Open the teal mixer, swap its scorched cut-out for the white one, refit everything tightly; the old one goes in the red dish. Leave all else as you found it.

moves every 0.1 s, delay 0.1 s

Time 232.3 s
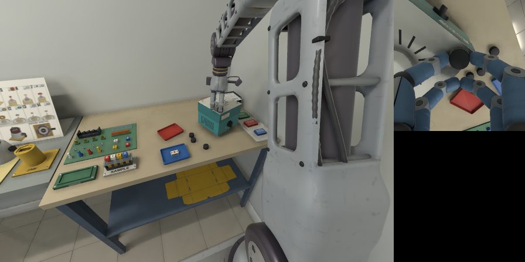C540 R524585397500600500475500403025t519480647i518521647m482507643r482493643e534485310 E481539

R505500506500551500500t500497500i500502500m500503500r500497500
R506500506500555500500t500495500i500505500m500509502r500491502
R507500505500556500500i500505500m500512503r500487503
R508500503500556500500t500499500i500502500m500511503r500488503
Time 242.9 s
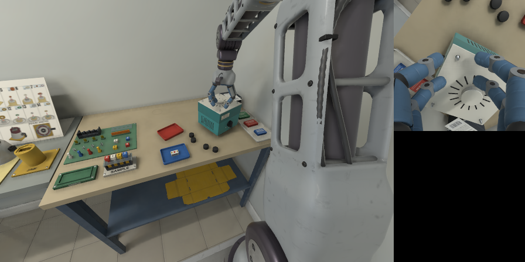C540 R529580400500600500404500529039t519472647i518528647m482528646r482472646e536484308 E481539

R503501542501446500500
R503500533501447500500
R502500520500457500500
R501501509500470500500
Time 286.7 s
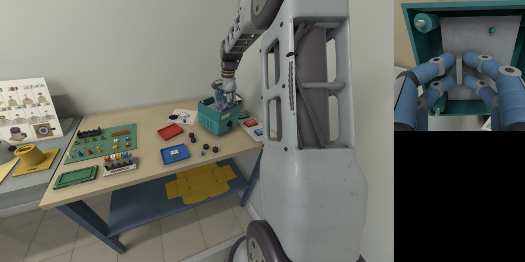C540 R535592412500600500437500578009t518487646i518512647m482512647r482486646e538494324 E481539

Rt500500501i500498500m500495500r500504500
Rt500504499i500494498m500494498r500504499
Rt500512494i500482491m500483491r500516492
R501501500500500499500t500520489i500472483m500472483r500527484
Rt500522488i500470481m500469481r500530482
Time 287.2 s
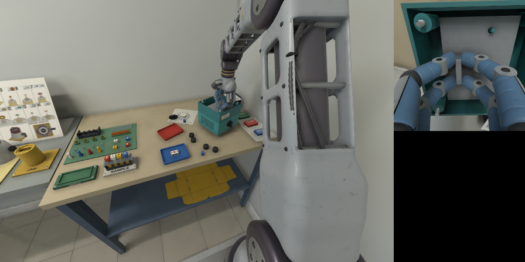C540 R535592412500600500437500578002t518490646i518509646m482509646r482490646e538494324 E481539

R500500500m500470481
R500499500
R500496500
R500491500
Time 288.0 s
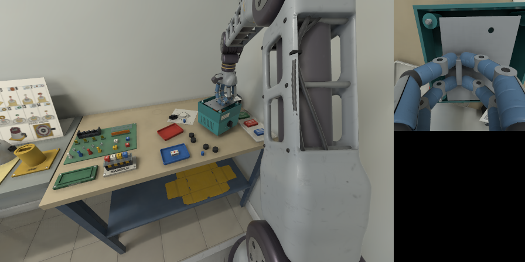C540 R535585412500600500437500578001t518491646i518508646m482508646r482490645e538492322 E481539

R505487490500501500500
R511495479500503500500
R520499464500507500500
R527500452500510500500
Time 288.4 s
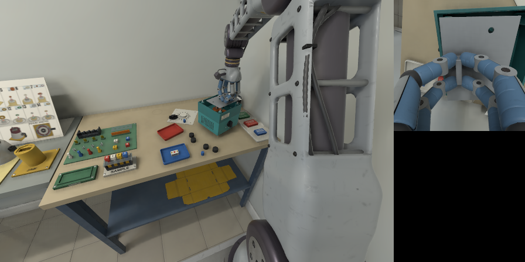C540 R539580406500600500439500580001t518491646i518508646m482508646r482490645e539489317 E481539

R530499445500513500500
R529500446500515500500
R525501453500514500500
R520505463499512500500
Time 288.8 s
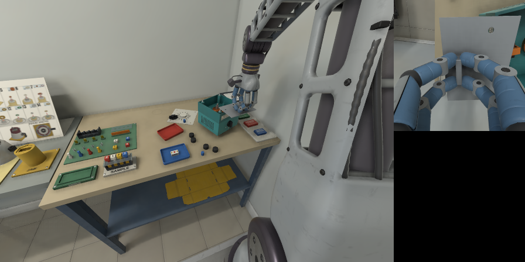C540 R551580383500600501456499590001t518491646i518508646m482508646r482490645e543479298 E481539

R513519478499509500500
R506535490499506500500
R501550497499503500500
R500558500
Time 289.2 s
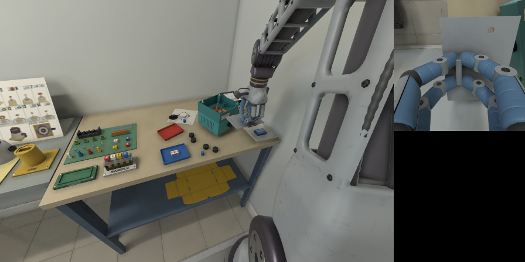C540 R556591375500600500468500595001t518491646i518508646m482508646r482490645e544477293 E481539

R500558501
R500552500
R500543500
R500533500
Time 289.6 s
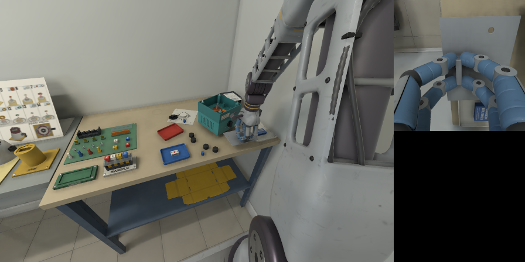C540 R556615375500600499468501595001t518491646i518508646m482508646r482490645e546483307 E481539

R500521500
R500513500
R500506500
hold
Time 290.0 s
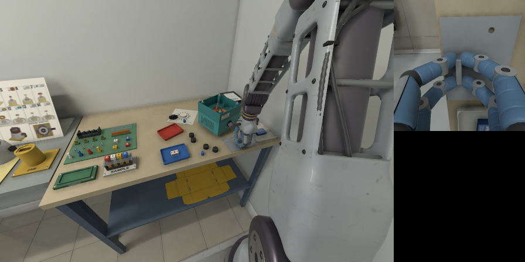C540 R556623375500600499468501595001t518491646i518508646m482508646r482490645e547487314 E481539

hold
R500501500500501500500t500516491i500477488m500477487r500522488
Rt500506498i500492497m500492497r500508497
Rt500499500i500501500m500500501r500500501
Rm500501500r500499500
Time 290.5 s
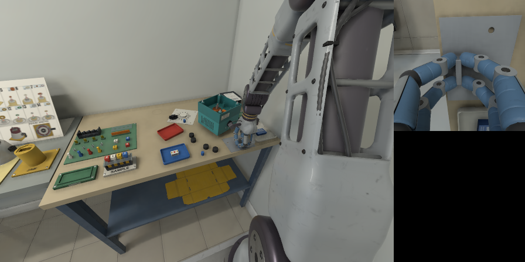C540 R556623375500600500468500595003t518490646i518509646m482509646r482490646e548487314 E481539

hold
Rt500500499i500500499m500500499r500500499
Rt500497500i500502500m500502500r500498500
Rt500493500i500508500m500508500r500493500
Rt500491500i500510500m500511499r500490500
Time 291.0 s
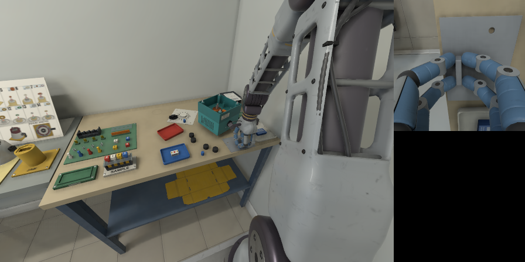C540 R556623375500600500468500595007t518488646i518511646m482511646r482488646e547488315 E481539

Rt500495500i500507500m500508500r500493500
R500497500t500500501i500502501m500502501r500499501
R500489500500499500500m500499501
R500477500500495500500
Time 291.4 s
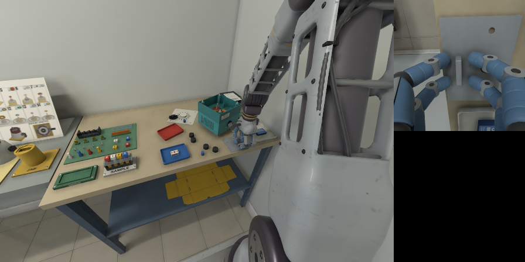C540 R556623375500600499468500595023t518480646i518519646m482520646r482480646e547487314 E481539

R500460500500480500500i500499500
R500446500500464500500
R499439501500452500500
R498440504500446500500
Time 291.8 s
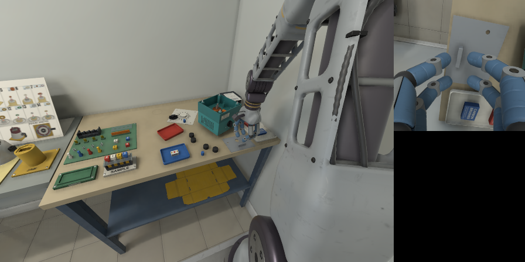C540 R556607375500600500443500582020t518482647i518518647m482518647r482481647e546482304 E481539

R492447515500443500500
R485458529500442500500
R477476542499442500500
R473490551500444500500
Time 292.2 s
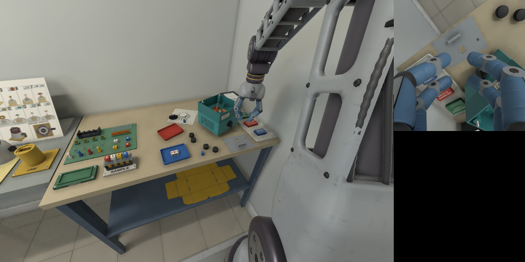C540 R552584381500600500401500513020t518482647i518518647m482518647r482482647e544478296 E481539

R471499554500450500500
R474500550500459500500
R480502537500476500500
R487502523501491501500
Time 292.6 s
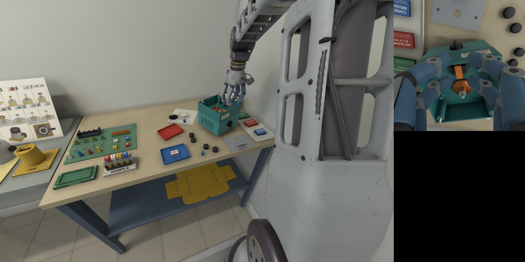C540 R541581403501600499418500443020t518482647i518518647m482518647r482482647e540487313 E481539

R494501511
R498501504500500500500
hold
hold
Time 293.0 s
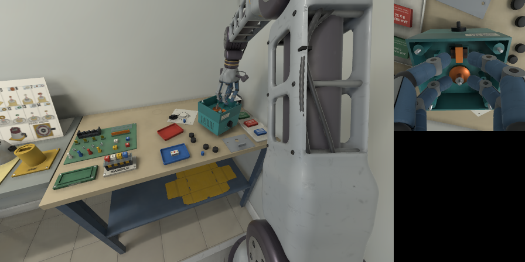C540 R537582409500600500423500437020t518482647i518518647m482518647r482482647e539490319 E481539

R501509499
R501518499
R500524500
R500524500
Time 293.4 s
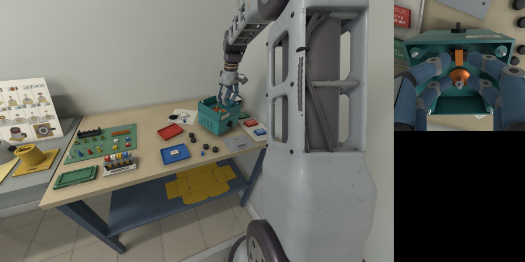C540 R538586409500600499423500437020t518482647i518518647m482518647r482482647e539491320 E481539

R500523500
R500518500
R500513500
R500508500
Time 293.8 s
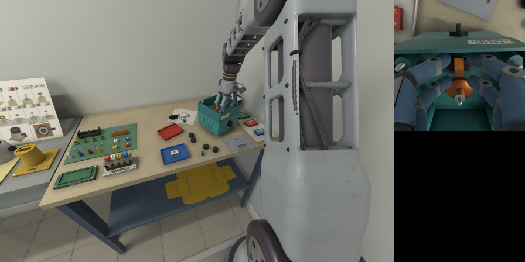C540 R538595409500600499423500437020t518482647i518518647m482518647r482482647e539493323 E481539

R500504500
hold
hold
hold
R500500500501501500500t500505500i500496500m500496500r500504500
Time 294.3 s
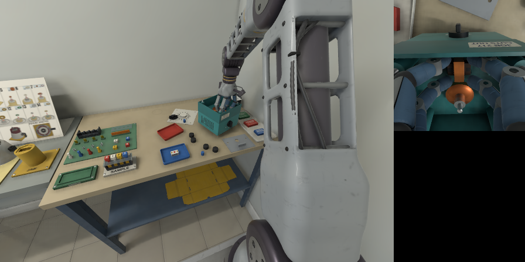C540 R538597409500600500423500437020t518482647i518518647m482518647r482482647e539493324 E481539

Rt500506500i500495500m500495500r500505500
Rt500506500i500495500m500494500r500506500
R500500500t500502500i500495500m500494500r500506500
Rt500501499i500494500m500494500r500506500
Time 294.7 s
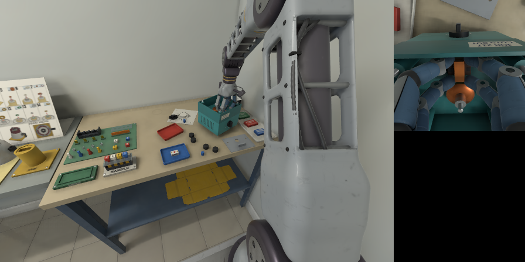C540 R538597409500600500422501437011t518487648i518514647m482514647r482486647e539493323 E481539

Rt500507497i500493497m500493497r500507497
Rt500516493i500482491m500481490r500519490
Rt500524488i500472483m500471482r500530482
Rt500524487i500470482m500469481r500531481
Rm500470482
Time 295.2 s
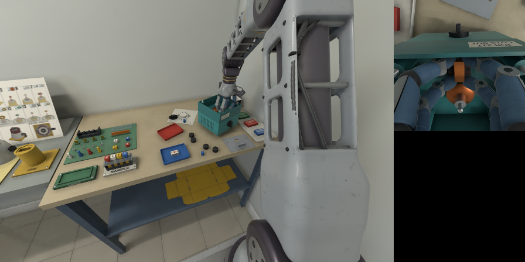C540 R538598409500600500422500437006t519489647i518511646m482511646r482489646e539493323 E481539

Rr500530482
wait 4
R500498500
hold
hold
R499491500
R499485500
R500483499
R501488500
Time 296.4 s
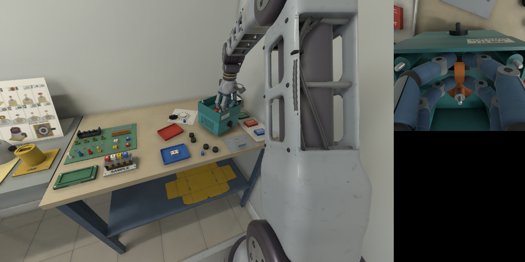C540 R537593409500600501422501437006t519490646i518511646m482511646r482489646e539492322 E481539

R500492500t498522489i501470483
hold
hold
hold
hold
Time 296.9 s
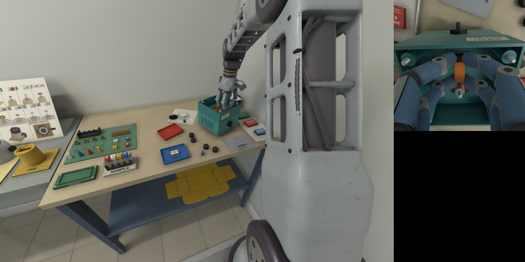C540 R537591409500600500422500437006t519489646i518511646m482511646r482489646e539491321 E481539

hold
R501501500
hold
R500501500
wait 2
R500489500
R500479500
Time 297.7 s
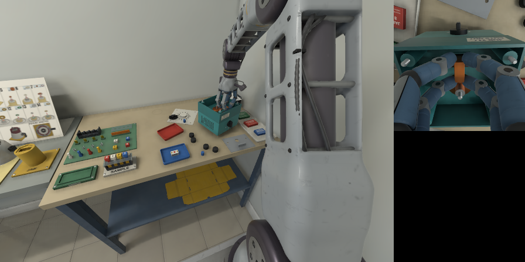C540 R538591409500600500422500437006t519489646i518511646m482511646r482489646e539492321 E481539

R500474500
R498477501
R490483501500501500500
R478491503500503500500
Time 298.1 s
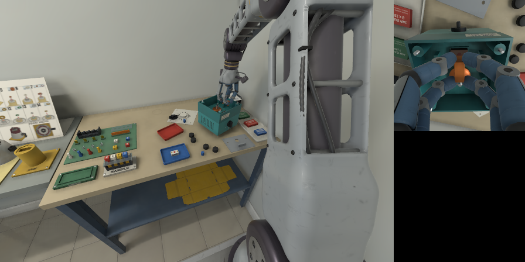C540 R537582409500600500422500437006t519489646i518511646m482511646r482489646e539490318 E481539

R462497505499505500500
R448500508500506500500
R441501508500505500500
R439500508i501470482m501470482r501530482
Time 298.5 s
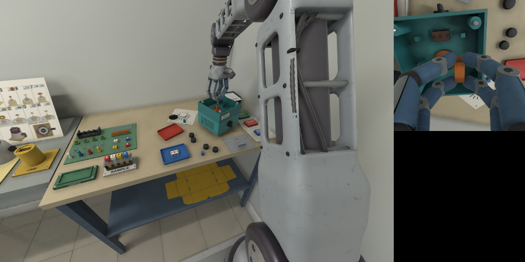C540 R522579411501600500418501443006t519489646i518511646m482511646r482489646e532491320 E481539

R439500509500501501500
R439500508i501470482m501470482r501530482
R439500508i501470482m501470482r501530482
R439501508i501470482m501470482r501530482
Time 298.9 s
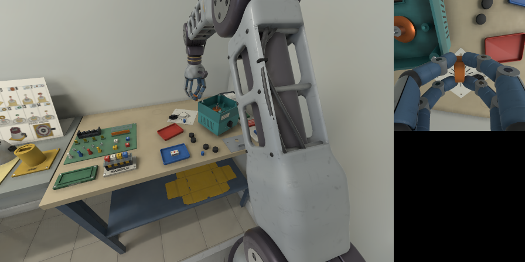C540 R496579415500600500417500445006t519489646i518511646m482511646r482489646e521497325 E481539

R440505509i501470482m501470482r501530482
R440512509i501470482m501470482r501530482
R442526508t499521489i501470482m501470482r501530482
R446540507i501470482m501470482r501530482
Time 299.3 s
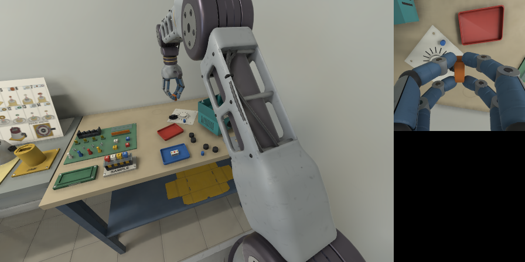C540 R469582419500600500417500445006t519489646i518511646m482511646r482489646e507508332 E481539

R453550507i501470482m501470482r501530482
R460554506i501470482m501470482r501530482
R473553504i501470482m501470482r501530482
R486549502i501470482m501470482r501530482
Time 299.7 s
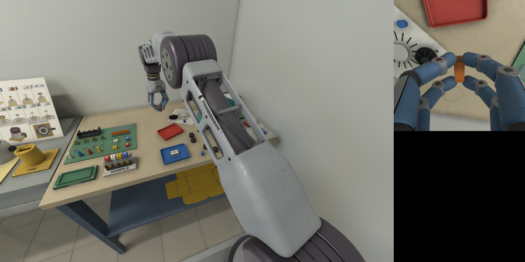C540 R449602422500600500417500445006t519489646i518511646m482511646r482489646e494526340 E481539

R496539501i501470482m501470482r501530482
R499531500i501470482m501470482r501530482
R501520500i501470482m501470482r501530482
R500511500i501470482m501470482r501530482
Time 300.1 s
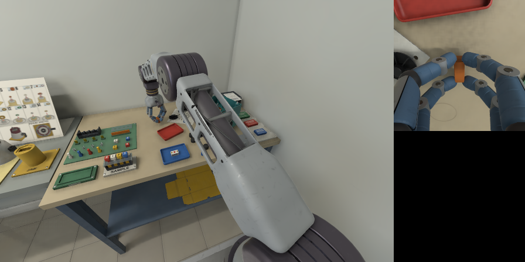C540 R445619422500600500417500445006t519489646i518511646m482511646r482489646e491533342 E481539

R501504500i502470482m502470482r502530482
R500502500i502470482m502470482r502530482
Ri502470482m502470482r502530482
Ri502470482m502470482r502530482
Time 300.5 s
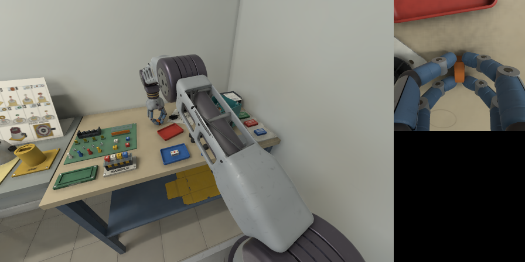C540 R445622422500600500417500445006t519489646i518511646m482511646r482489646e491534343 E481539

Rt499516492i501477488m501476488r501524488
Rt500506498i500492497m500491497r500509497
R500500500500501500500t500499500i500500501m500500501r500500501
Ri500500499m500501500r500499500
R500500500500500500500t500500499i500500499
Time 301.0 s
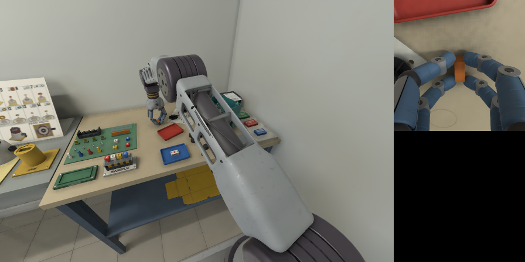C540 R445622422500600500416500445010t519487647i518513647m482513647r482487647e491534343 E481539

Rt500500499i500500499m500500499r500500499
Rt500498500i500502500m500502499r500498499
Rt500493500i500506500m500506499r500493499
Rt499492500i500507500m500508500r500492500
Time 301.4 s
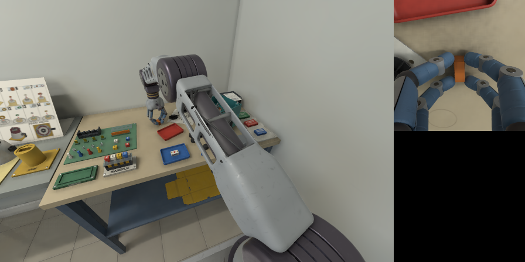C540 R445622422500600500416500445013t519486646i518515646m482515646r482485646e491534343 E481539

Rt499495500i500504500m500505500r500495500
Rt500499500
R500498500t500498500i500503500m500502500r500498500
R500491500t500495500i500506500m500505500r500495500
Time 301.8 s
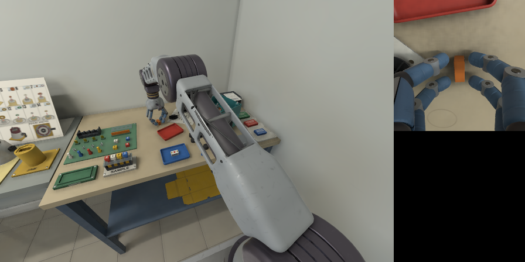C540 R445622422500600500416500445024t518479646i518520646m482521646r482479646e491534343 E481539

R502480500500499500500t500494500i500506500m500506500r500494500
R508463499500498500500
R518450498501496501500
R531446496502494501500
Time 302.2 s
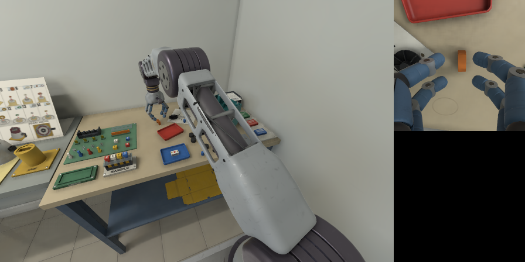C540 R447610422500600501418500443036t518473647i518526646m482526646r482474646e493530341 E481539

R541450494502492501500
R547453494502490502500
R550457494502489503500
R554468494503489503500
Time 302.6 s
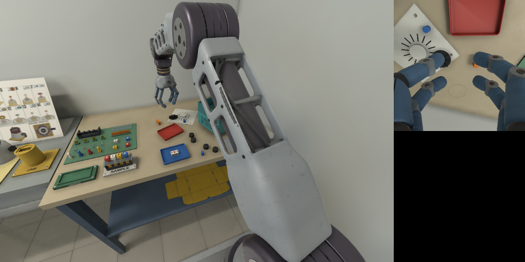C540 R465589420496600504426500433037t518473647i518526646m482527646r482473646e504511333 E481539

R557481493503491502500
R559492493503493502500
R559497493503495503500
R558500493502498503500
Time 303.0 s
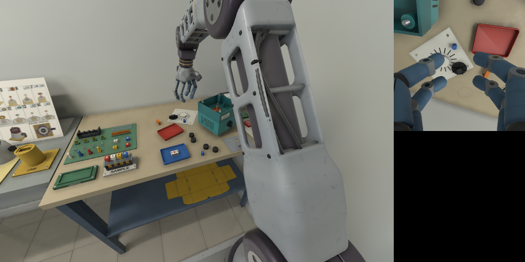C540 R490582417491599508435500424037t518473647i518526646m482527646r482473646e519497324 E481539

R558500493502500503500
R558500493503500503500
R558500493503500503500
R555501494502500502500
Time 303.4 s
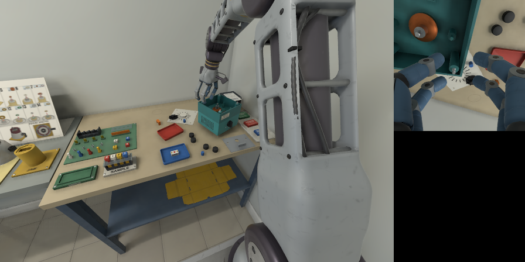C540 R515582414486598512436500423037t518473647i518526646m482527646r482473646e532489318 E481539

R550500495502500502500
R536500496
R521502497501500501500
R509502499
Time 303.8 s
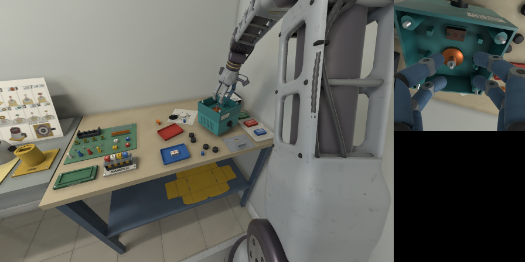C540 R533582412483597514436500423037t518473647i518526646m482527646r482473646e541487314 E481539

hold
hold
hold
R500509500
R500519500
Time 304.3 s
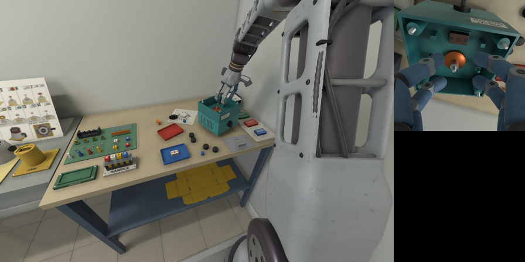C540 R535582412483597515436500423037t518473647i518526646m482527646r482473646e542487313 E481539

R500525501
R500525500
R500523500
R500519500
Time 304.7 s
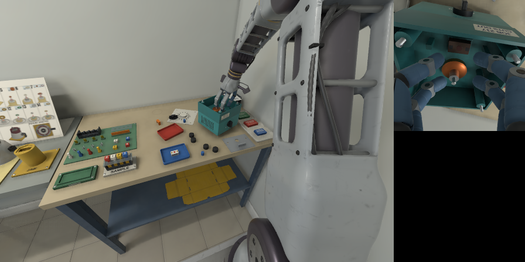C540 R535591412483597515436500423037t518473647i518526646m482527646r482473646e542489317 E481539

R500513500
R500508500
R500504500
hold
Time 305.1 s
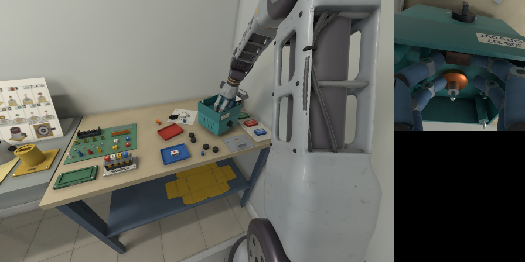C540 R535598412483597515436500423037t518473647i518526646m482527646r482473646e542490319 E481539

hold
R500501500t500503500i500497500m500497500r500502500
R500501500500501500500t500504500i500496500m500496500r500504500
Rt500504500i500496500
R500500500500500500500t500499500i500501500m500496500r500504500
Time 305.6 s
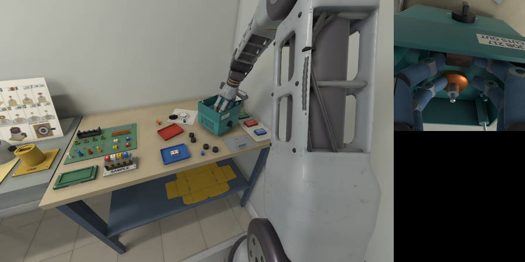C540 R535598412483597515435500424033t518476646i518525646m482525646r482475646e542490319 E481539

Rt500499500m500496500r500504500
Rr500504501
Rt500504499i500495499m500498499r500503499
Rt500508498i500489498m500493498r500507498
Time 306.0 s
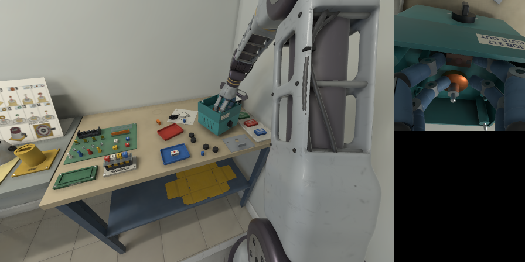C540 R535598412483597515435500424034t518475647i518526646m482520646r482479646e542490319 E481539

Rt500511497i500485496m500489496r500511496
hold
Rt500511497i500486496m500494498r500507498
R500498500r500503499
